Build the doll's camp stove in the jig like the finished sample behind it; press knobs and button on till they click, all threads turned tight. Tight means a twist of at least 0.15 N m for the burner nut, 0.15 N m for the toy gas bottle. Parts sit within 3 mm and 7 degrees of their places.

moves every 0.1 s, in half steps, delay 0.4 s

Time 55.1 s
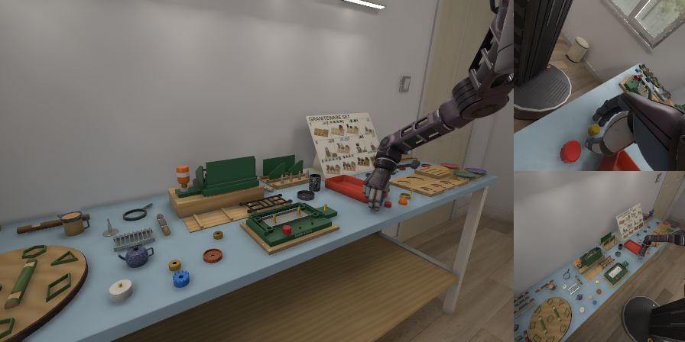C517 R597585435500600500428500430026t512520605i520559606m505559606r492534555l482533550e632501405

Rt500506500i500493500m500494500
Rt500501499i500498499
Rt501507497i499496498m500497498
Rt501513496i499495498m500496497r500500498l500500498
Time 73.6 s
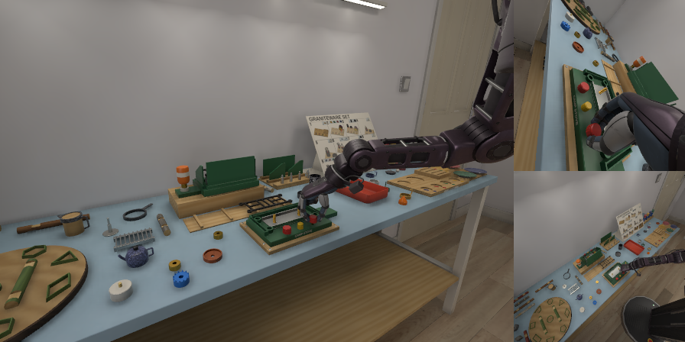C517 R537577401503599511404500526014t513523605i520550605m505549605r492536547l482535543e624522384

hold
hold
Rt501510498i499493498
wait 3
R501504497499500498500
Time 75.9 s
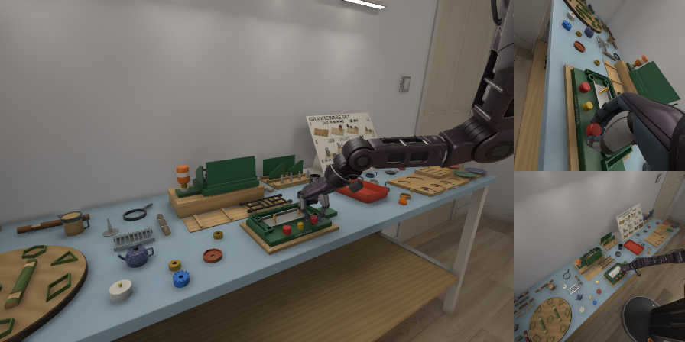C517 R538577400505599510404502526014t512523605i520550606m505550605r492536547l482535543e624522384

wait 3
R497500499498500501500
R497504499497500502500
R498510501
R498516501496500501500
R497514499
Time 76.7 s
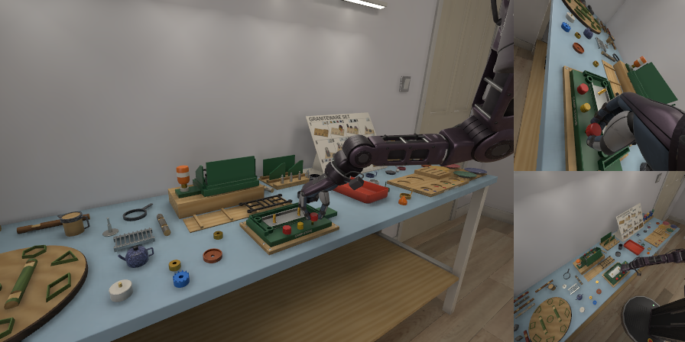C517 R538576400505599510404502526014t512523605i520550606m505550605r492536547l482535543e624522384

R497512499
hold
hold
hold
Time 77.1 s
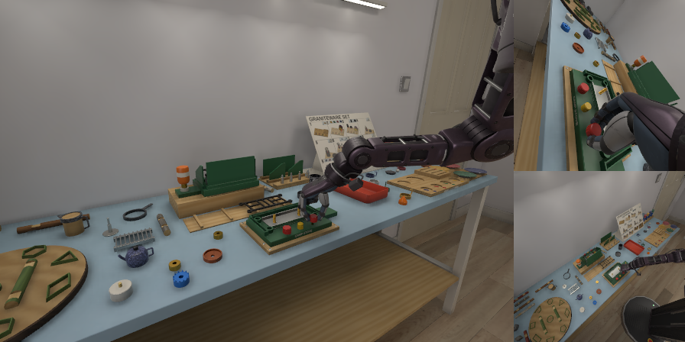C517 R537578401504600508404502526014t512523605i520550606m505550605r492536547l482535543e623522384

hold
Re498514472
Re494528441
Re485538418
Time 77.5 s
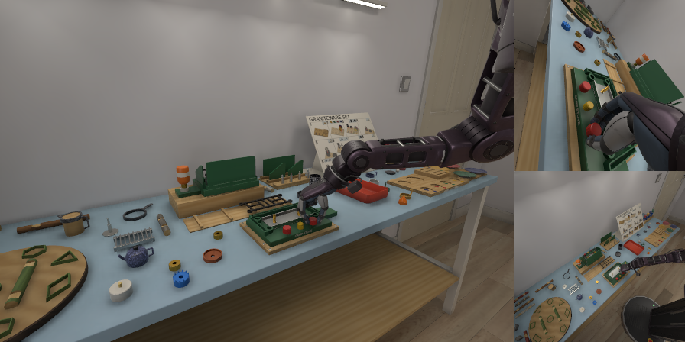C517 R537579401504600507404502526014t512523605i520550606m505550606r492536547l482535543e623522384

Re478536414
Re470532414
Re463526414
Re458522420
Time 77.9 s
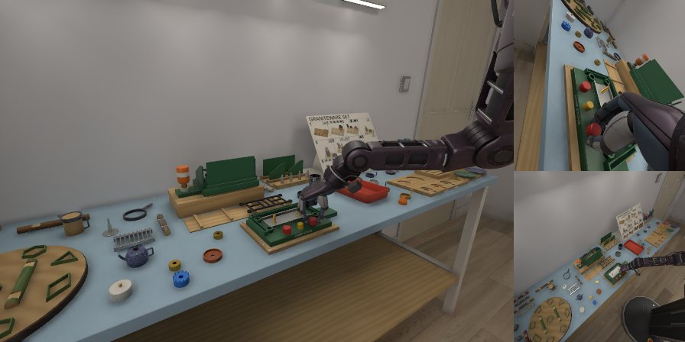C517 R537579401504600507404502526014t512523605i520550606m505550606r492536547l482535543e623524380

hold
Re485506474
hold
hold
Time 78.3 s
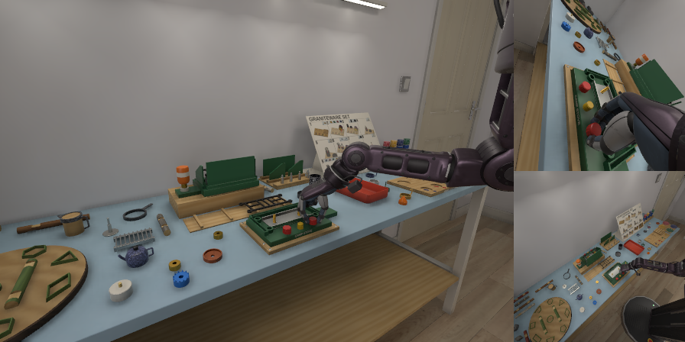C517 R537579401503600507404501526014t512523605i520550606m505550606r492536547l482535543e617530364

hold
Rt501505499i499495499m500499500
Rt500501500i500499500
Rt500498500i500502500m500502500
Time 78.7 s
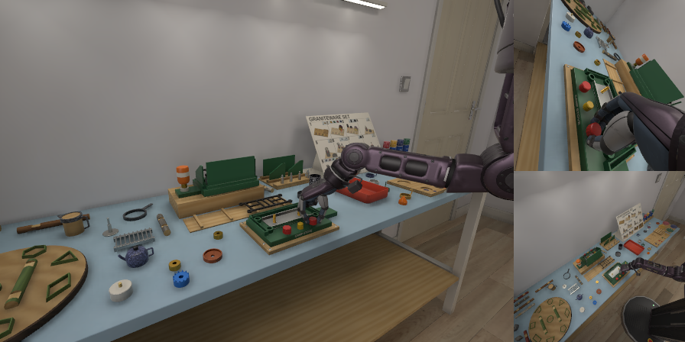C517 R537579401504600507404502526014t512523605i520550606m505550606r492536547l482535543e613532357

Rt500496500i500504500m500504500
Rt500493499i500509499m500510499r500499501l500499501
Rt501495499m500508499l501498502
Rt501499500i499505500r500498503l500499504
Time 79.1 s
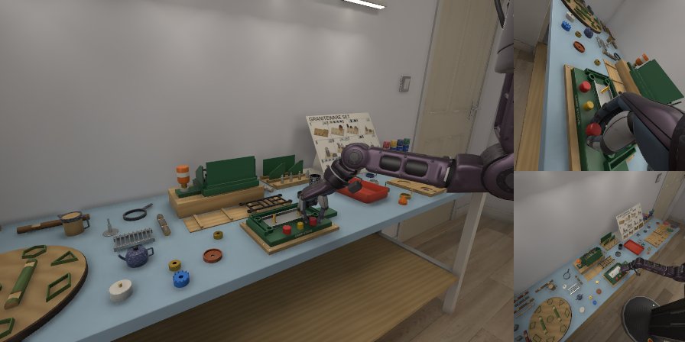C517 R537579401504600507404502526015t512523605i521551606m505550606r492536547l482535543e613532357

Rt501502500i499501500r500498504l500499503
R499496498r500499505
R499486498l500500501e508498509
R496476498501496504500r500500503l500500501e519494524
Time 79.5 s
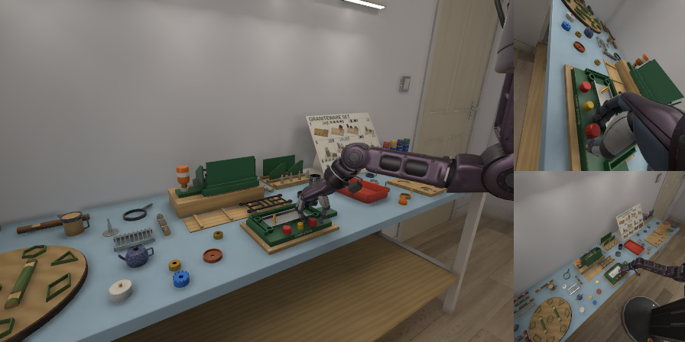C517 R537579401504600507404502526029t512517604i521559605m505559605r492535548l482534544e613532357

R494468495500486510500l500500501e530490540
R489468491497476517500r500500502l500500501
R484476487494464523500l500500501
R477484484492456527500l501500503
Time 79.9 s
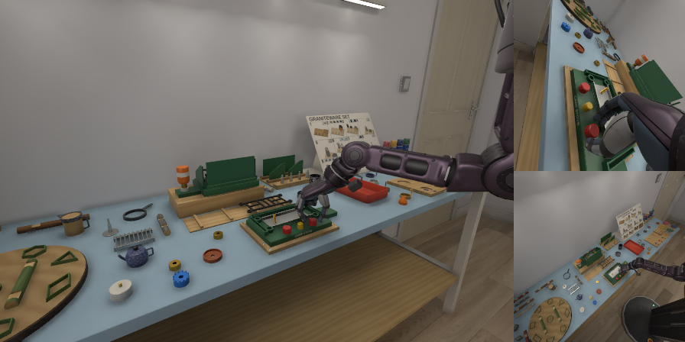C517 R537577401504600507404502526028t513519604i520559605m505559605r492534553l482533547e614532357

R474488484491452530500
R475492485493454529500
R478498489493458529500
R483504492494468523500
